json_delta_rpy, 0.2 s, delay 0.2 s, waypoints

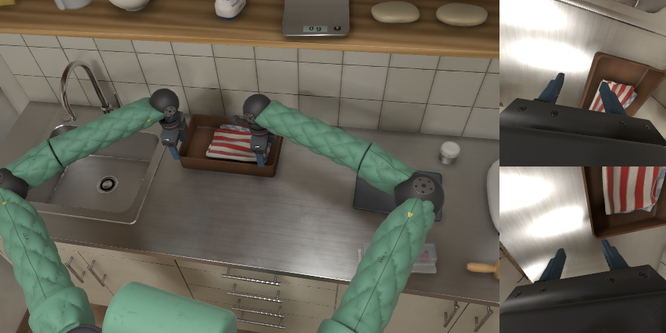R 812 2 170, 1 0 -100, 100 1 1, 67. L 808 286 169, 1 0 -100, 100 1 1, 67. Base. Camera -120 -258 1351, 58 20 -79, 20 -98 -10

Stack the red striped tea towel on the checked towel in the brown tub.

{"right": {"position": {"x": -77.7, "y": -39.7, "z": 24.6}, "rotation": {"roll": -0.2, "pitch": -0.4, "yaw": 0.1}, "grip": 0.72}, "left": {"position": {"x": -78.6, "y": 51.9, "z": 24.7}, "rotation": {"roll": 0.2, "pitch": -0.1, "yaw": 0.1}, "grip": 0.71}}
